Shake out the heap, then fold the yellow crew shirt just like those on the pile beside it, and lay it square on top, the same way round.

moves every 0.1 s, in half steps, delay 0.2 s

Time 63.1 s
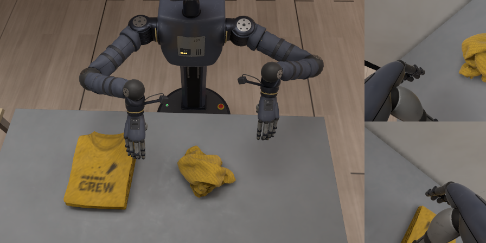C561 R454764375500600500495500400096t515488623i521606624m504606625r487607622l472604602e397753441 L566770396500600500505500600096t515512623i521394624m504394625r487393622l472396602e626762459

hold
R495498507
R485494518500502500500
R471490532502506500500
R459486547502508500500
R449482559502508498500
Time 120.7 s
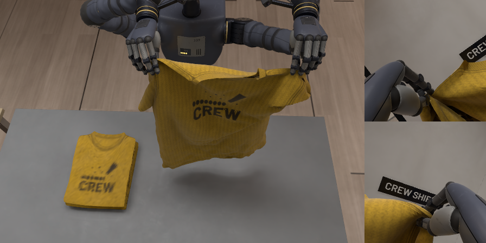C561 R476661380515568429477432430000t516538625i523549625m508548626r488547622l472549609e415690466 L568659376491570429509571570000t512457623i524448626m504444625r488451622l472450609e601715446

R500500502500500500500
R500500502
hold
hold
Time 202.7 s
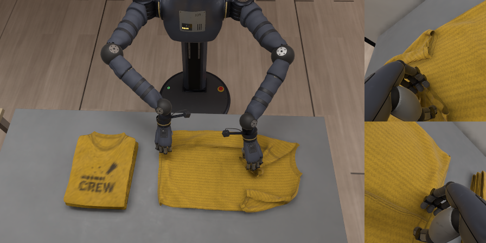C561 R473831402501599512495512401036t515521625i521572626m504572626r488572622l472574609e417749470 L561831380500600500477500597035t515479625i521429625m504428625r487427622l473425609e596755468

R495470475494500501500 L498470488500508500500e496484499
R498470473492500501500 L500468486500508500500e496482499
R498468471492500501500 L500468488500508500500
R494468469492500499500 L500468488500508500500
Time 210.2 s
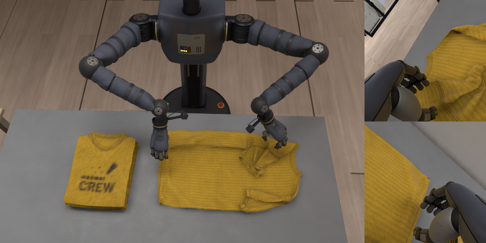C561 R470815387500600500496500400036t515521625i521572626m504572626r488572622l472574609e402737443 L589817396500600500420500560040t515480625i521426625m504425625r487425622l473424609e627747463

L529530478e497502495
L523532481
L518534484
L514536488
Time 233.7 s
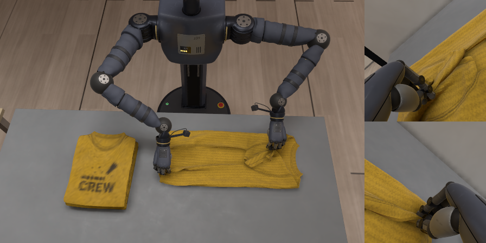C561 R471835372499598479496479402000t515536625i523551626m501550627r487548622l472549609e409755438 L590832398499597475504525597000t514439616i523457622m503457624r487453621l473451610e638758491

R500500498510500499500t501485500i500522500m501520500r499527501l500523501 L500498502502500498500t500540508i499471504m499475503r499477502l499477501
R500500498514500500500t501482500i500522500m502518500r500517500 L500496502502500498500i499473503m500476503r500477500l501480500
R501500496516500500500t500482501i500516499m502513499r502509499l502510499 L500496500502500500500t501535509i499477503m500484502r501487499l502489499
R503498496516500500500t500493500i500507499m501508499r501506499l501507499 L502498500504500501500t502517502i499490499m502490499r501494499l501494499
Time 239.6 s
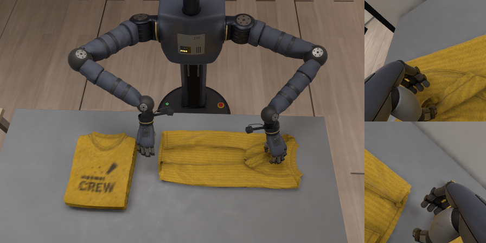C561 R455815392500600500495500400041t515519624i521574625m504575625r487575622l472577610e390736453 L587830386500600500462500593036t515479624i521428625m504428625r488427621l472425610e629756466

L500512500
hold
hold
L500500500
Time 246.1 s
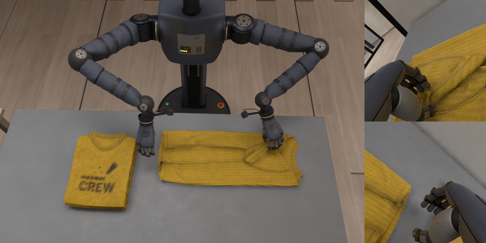C561 R456815392500600500495500400041t515519624i521574625m504575625r487575622l472577610e390736453 L588830402506599485462516591030t515476624i521431625m504431625r488430622l472428610e635758479

L491478493510494503500
L486482486506492503500
L481486479506490503500
L474488472506490503500
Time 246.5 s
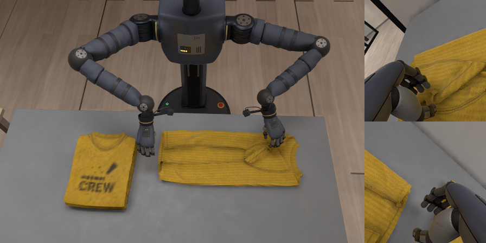C561 R456815392500600500495500400041t515519624i521574625m504575625r487575622l472577610e390736453 L587823402503600493459507591030t515476624i521431625m504431625r488430622l472428610e635756479

L469490463504490503500e474490442
L465492459504490501500e470490439
L466492457504492501500e466492443
L467496459504492503500e465494447
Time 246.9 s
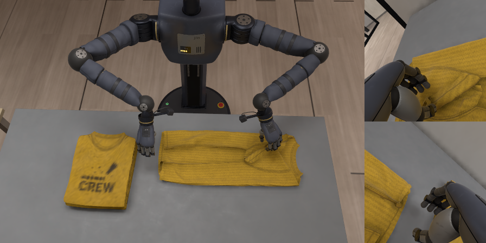C561 R456815392500600500495500400041t515519624i521574625m504575625r487575622l472577610e390736453 L581821396501600497452503588030t515476624i521431625m504431625r488430622l472428610e630754469

L475498466502494502500
L481498475502496500500
hold
L496500497
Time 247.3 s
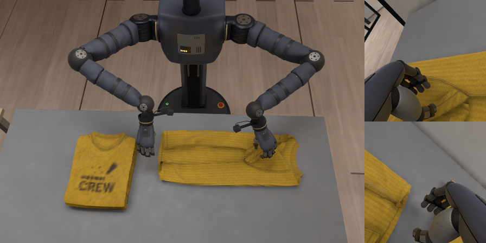C561 R455815392500600500495500400041t515519624i521574625m504575625r487575622l472577610e390736453 L574820387500600500447500585030t515476624i521431625m504431625r488430622l472428610e623753458

L500500500
hold
hold
hold
L500502498502498502500
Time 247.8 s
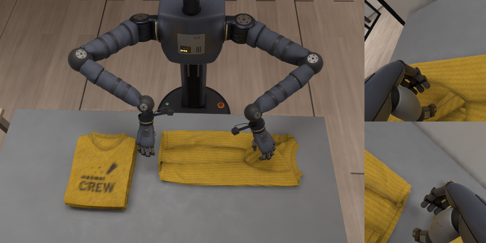C561 R456815392500600500495500400041t515519624i521574625m504575625r487575622l472577610e390736453 L573820386500600501446500584030t515476624i521431625m504431625r488430622l472428610e622753456

L501506494503498505500
L502512488507496505500
L502516486511494508500
L502520488513494510500
L501522490515492510500
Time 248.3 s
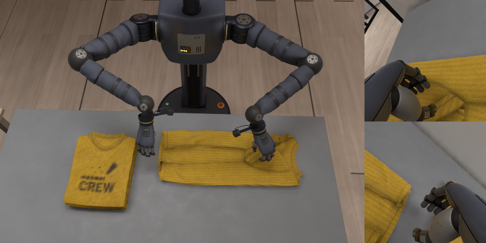C561 R456815392500600500495500400041t515519624i521574625m504575625r487575622l472577610e390736453 L573821384497600504445496583030t515476624i521431625m504431625r488430622l472428610e621754455

L503526494515492510500
L503528496515492510500
L500532500515494510500
L495534503512494512500
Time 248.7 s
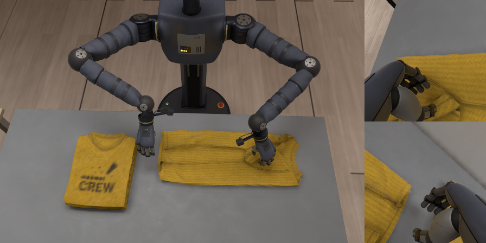C561 R455815392500600500495500400041t515519624i521574625m504575625r487575622l472577610e390736453 L573826383489598514441482579030t515476624i521431625m504431625r488430622l472428610e619755452

L492524511509496507500
L487510518505498505500
L480502525
L475500531
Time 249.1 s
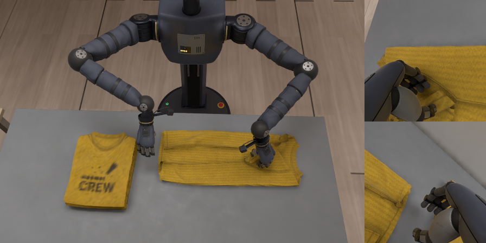C561 R456815392500600500495500400041t515519624i521574625m504575625r487575622l472577610e390736453 L572833384481595523439470574030t515476624i521431625m504431625r488430622l472428610e618758451

L473500531e498494498
L475500531
L475500531
L475500531
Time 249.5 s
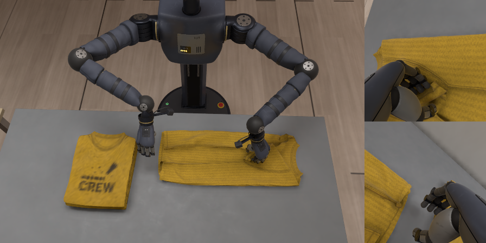C561 R456815392500600500495500400041t515519624i521574625m504575625r487575622l472577610e390736453 L567833390480595524439469573030t515476624i521431625m504431625r488430622l472428610e618758451

L476500529
L476498525498502498500
L477492521497508495500
L477482519495512495500
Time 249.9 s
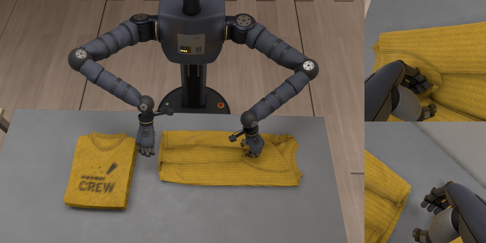C561 R456815392500600500495500400041t515519624i521574625m504575625r487575622l472577610e390736453 L562833397480595524439469573030t515476624i521431625m504431625r488430622l472428610e618758451

L477474517493512495500
L477470517491512495500
L474470514491512495500
L474474512493512495500
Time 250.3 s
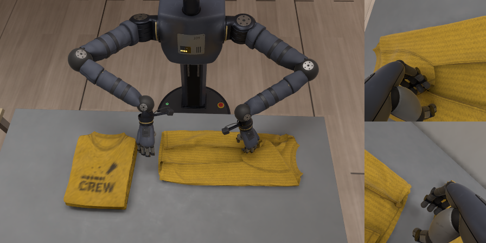C561 R455815392500600500495500400041t515519624i521574625m504575625r487575622l472577610e390736453 L557830401485597521444475579030t515476624i521431625m504431625r488430622l472428610e618757451

L474476510495514495500
L472476512494516497500e493486491
L470476512492516497500e491486491
L472478510492514497500e486488488
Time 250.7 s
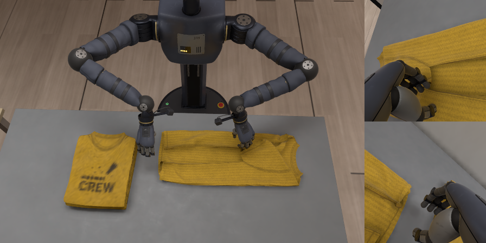C561 R455815392500600500495500400041t515519624i521574625m504575625r487575622l472577610e390736453 L551824404491598516451482585030t515476624i521431625m504431625r488430622l472428610e616755449

L470478510494514497500
L470480510494514497500
L473482506494512497500
L475484505494512497500
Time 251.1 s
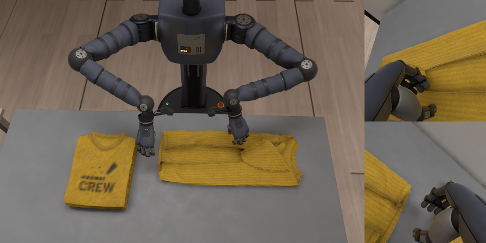C561 R455815392500600500495500400041t515519624i521574625m504575625r487575622l472577610e390736453 L545819406495599511461488591030t515476624i521431625m504431625r488430622l472428610e614752447

L481488503496510497500
L488492502498506500500
L494496501498502500500
hold
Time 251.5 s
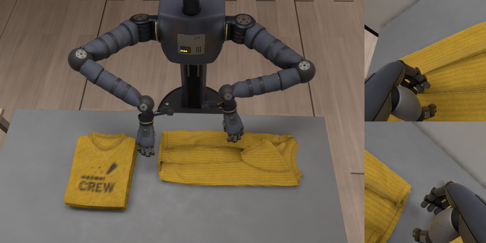C561 R455815392500600500495500400041t515519624i521574625m504575625r487575622l472577610e390736453 L540815407498600507469492595030t515476624i521431625m504431625r488430622l472428610e611751444

L500500502
hold
L500500500
R502502502
R505506505503500496500
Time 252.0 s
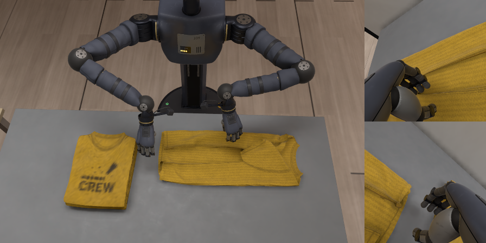C561 R455815392500600500495500400041t515519624i521574625m504575625r487575622l472577610e390736453 L539815407498600507470493595030t515476624i521431625m504431625r488430622l472428610e611751444

R511510508507502491500
R516514512510504487500
R522518517513504482500
R527522522517506478500
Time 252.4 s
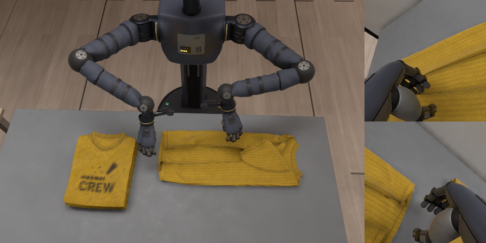C561 R457816393504600503494504400041t515519624i521574625m504575625r487575622l472577610e390737452 L539815407498600507470493595030t515476624i521431625m504431625r488430622l472428610e611751444

R533524525520508475500e501514496
R540526528523510469500e501516496
R546524531525514463500e498524498
R550520531528516460500e498528498
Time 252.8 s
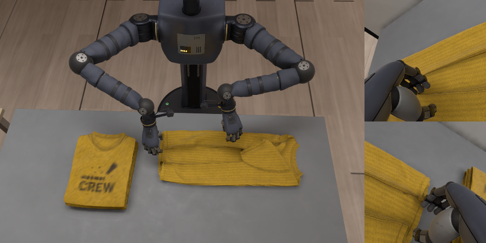C561 R465821399523596516491518402041t515519624i521574625m504575625r487575622l472577610e390741452 L539815407498600507470493595030t515476624i521431625m504431625r488430622l472428610e611751444

R552516530530520458500e498532498
R555510528533524454500e496534499
R557502522535528450500e492536503
R557496514536532447500e494540501
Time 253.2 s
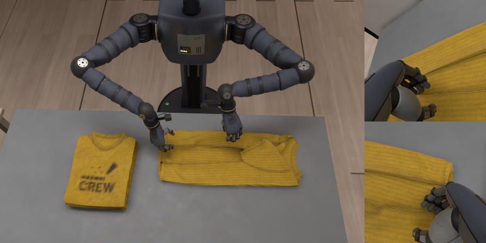C561 R478825406554579530488543411041t515519624i521574625m504575625r487575622l472577610e389746451 L539815407498600507470493595030t515476624i521431625m504431625r488430622l472428610e611751444

R552490503538536447500e498540502
R546480486538540449500e498534502
R541470469537542453500e502526498
R536462457536540457500e509522493
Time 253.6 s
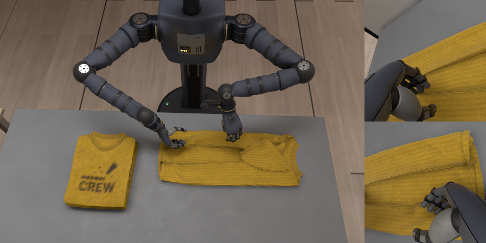C561 R491822408587541529490571430041t515519624i521574625m504575625r487575622l472577610e389755451 L539815407498600507470493595030t515476624i521431625m504431625r488430622l472428610e611751444

R534452444534540458500e516518488
R529452435536540459500e518516486
R526450431538542457500e520512485
R519450426540544457500e520510485
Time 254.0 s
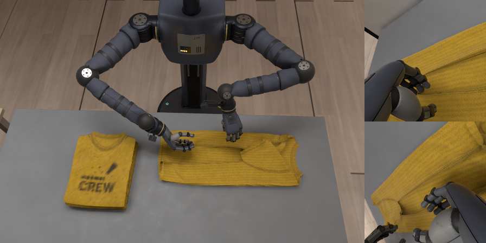C561 R500811396600504505499589454041t515519624i521574625m504575625r487575622l472577610e391760450 L539815407498600507470493595030t515476624i521431625m504431625r488430622l472428610e611751444

R511454421543544456500e520518487
R502458417543544456500e520516487
R496464417543546456500e522516487
R488472415547546454500e522520489
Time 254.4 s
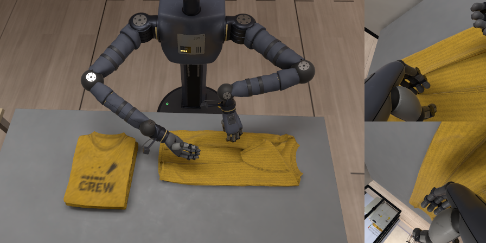C561 R503800378592475469520596482041t515519624i521574625m504575625r487575622l472577610e395763447 L539815407498600507470493595030t515476624i521431625m504431625r488430622l472428610e611751444

R481480419549546452500e524520487
R475490422549546452500e524514485
R472500427549544452500
R469510431555546451500
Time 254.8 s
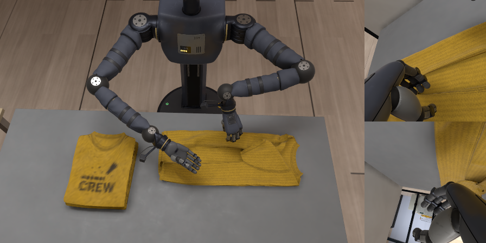C561 R499794357562466430550586503041t515519624i521574625m504575625r487575622l472577610e400767444 L539815407498600507470493595030t515476624i521431625m504431625r488430622l472428610e611751444

R468520439555544453500
R471526449555540453500e523518491
R475536460555538453500
R480542471557536456500
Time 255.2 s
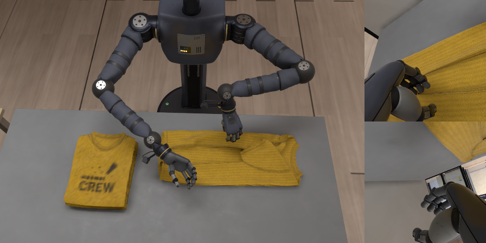C561 R490797342524485404580559511041t515519624i521574625m504575625r487575622l472577610e406770441 L539815407498600507470493595030t515476624i521431625m504431625r488430622l472428610e611751444

R485546480557534456500e523518495
R492546489555532455500e523528497
R494550497557530458500e523522497
R482548499555530465500e517512496
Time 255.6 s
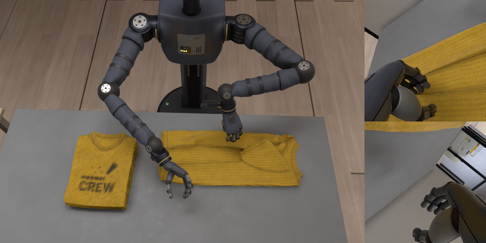C561 R485809336499524403597523505041t515519624i521574625m504575625r487575622l472577610e411773439 L539815407498600507470493595030t515476624i521431625m504431625r488430622l472428610e611751444

R461548505556530478500e511506495
R441542514556526492500
R438532524553516497500e494494501
R447522533551510497500e494496501
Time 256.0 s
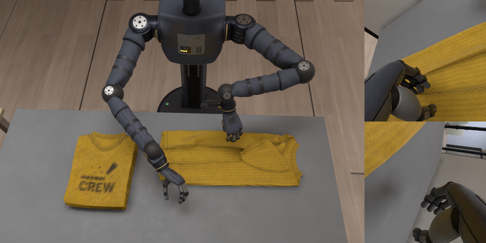C561 R479821337488563424599503486041t515519624i521574625m504575625r487575622l472577610e415777439 L539815407498600507470493595030t515476624i521431625m504431625r488430622l472428610e611751444

R460516539547506497500e496494499
R470508542543502494500
R477500545542498490500
R482494544538496489500
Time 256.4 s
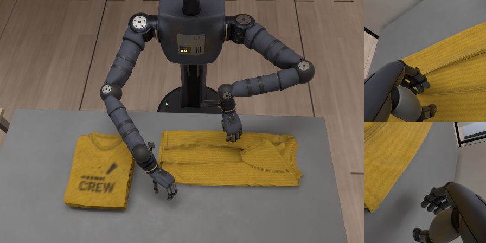C561 R468827346485587453598507482041t515519624i521574625m504575625r487575622l472577610e413775439 L539815407498600507470493595030t515476624i521431625m504431625r488430622l472428610e611751444

R486490542532494488500
R492486539528492488500
R493484535526492490500
R496482532522492489500
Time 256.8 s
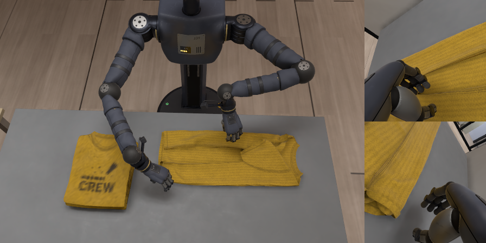C561 R465826357495597478599502487041t515519624i521574625m504575625r487575622l472577610e412775439 L539815407498600507470493595030t515476624i521431625m504431625r488430622l472428610e611751444

R496482528520492489500
R497484524516494490500
R497486518511494493500
R498490514509496495500
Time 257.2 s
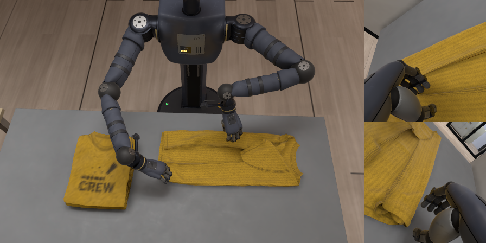C561 R464822364505600494600495493041t515519624i521574625m504575625r487575622l472577610e412774439 L539815407498600507470493595030t515476624i521431625m504431625r488430622l472428610e611751444

R499492510507498497500
R499496506502498498500
hold
hold
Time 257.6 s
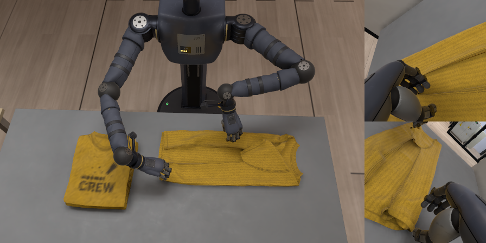C561 R464820367508600500600492495041t515519624i521574625m504575625r487575622l472577610e411774439 L539815407498600507470493595030t515476624i521431625m504431625r488430622l472428610e611751444

R500502500t500499500i500501500m500501500l501501500 L492500503500506500500t500503500i500497500m500497500r500497500l500497500
R500504500 L483500504500512500500t500507500i500493500m500493500r500493500l500493500
R500504500 L473500506500520500500
R500504500 L464500509500526500500
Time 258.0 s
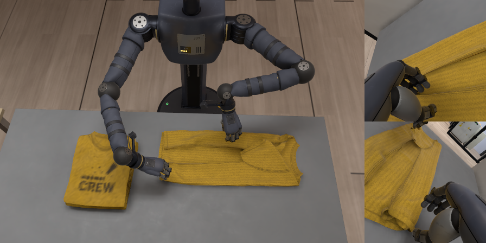C561 R464820367508600499600492496042t515519624i521575625m504575625r487575622l472577610e411774439 L538815407498600507473493596032t515477624i521430625m504429625r488429622l472427610e610751444

R500506500 L456500510498532502500e487494490
R500506500e500496498 L450500511498536502500
R500506500 L448500513500538500500
R500506500 L448502513500538500500
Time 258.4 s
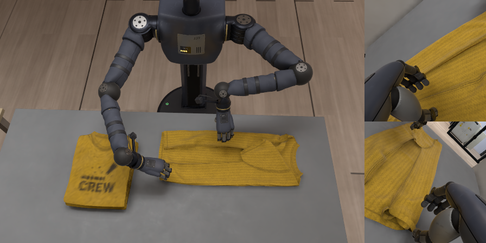C561 R464821367508600499600492496043t515518624i521575625m504576625r487575622l473578610e411775439 L529815409499600506494494600043t515482624i521424625m504424625r488423622l472421610e608750442

R500508500 L450502511498538502500
R500506500 L450502511498538502500
R502506500 L450502511500536502500
R502506500 L450502509500536502500
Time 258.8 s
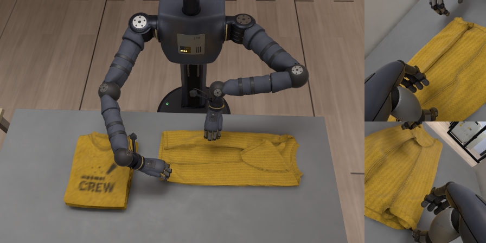C561 R464823367508600499600492496043t515518624i521575625m504576625r487575622l473578610e412774439 L518815412501600505523495597043t515482624i521424625m504424625r488423622l472421610e604750439

R500506500 L450502509498538502500e476492486
R500506500 L450504511498538500500e476490484
R500506500 L450504509500536500500
R502508500502500498500 L450504509500536502500
